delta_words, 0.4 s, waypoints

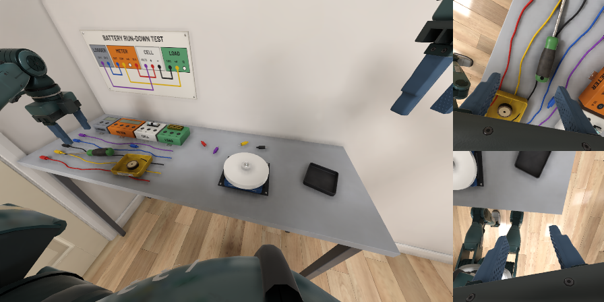R 290 91 212, 0 100 -1, 100 0 7, 56. L -507 286 430, 0 100 2, -1 -2 100, 75. Base. Camera 1243, 0 65 76, 100 0 0

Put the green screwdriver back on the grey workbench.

done
